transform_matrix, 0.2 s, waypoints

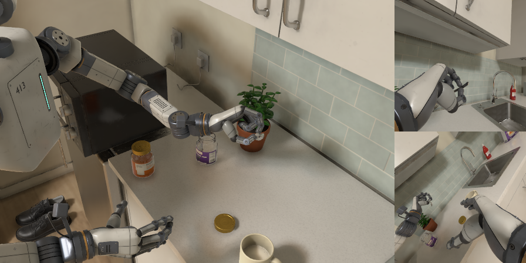R 399 -130 191, 24 95 -21, 97 -25 -1, 96, tips 15 -12 123, 21 106 124, 4 107 125, -12 107 122, -28 105 102. L 637 108 266, 86 -39 -33, -50 -50 -70, 0, tips 18 -36 106, 19 -54 108, 6 -45 64, -10 -42 57, -22 -42 52. Camera 622 -682 857, -15 79 -60, 98 19 0
right matrix: 0.057 0.968 0.243 0.399 0.199 -0.250 0.948 -0.130 0.978 -0.005 -0.207 0.191; gripper: 0.096; thumb: 0.015 -0.012 0.123; index: 0.021 0.106 0.124; middle: 0.004 0.107 0.125; ring: -0.012 0.107 0.122; little: -0.028 0.105 0.102
left matrix: -0.110 -0.500 0.859 0.637 -0.770 -0.504 -0.391 0.108 0.629 -0.705 -0.330 0.266; gripper: 0.000; thumb: 0.018 -0.036 0.106; index: 0.019 -0.054 0.108; middle: 0.006 -0.045 0.064; ring: -0.010 -0.042 0.057; little: -0.022 -0.042 0.052

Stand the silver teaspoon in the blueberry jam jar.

right matrix: 0.057 0.968 0.243 0.399 0.199 -0.250 0.948 -0.130 0.978 -0.006 -0.207 0.191; thumb: 0.015 -0.013 0.123; index: 0.021 0.107 0.123
left matrix: -0.046 -0.331 0.943 0.622 -0.694 -0.668 -0.268 0.125 0.719 -0.666 -0.198 0.303; thumb: 0.018 -0.039 0.105; index: 0.020 -0.050 0.105; little: -0.021 -0.041 0.052
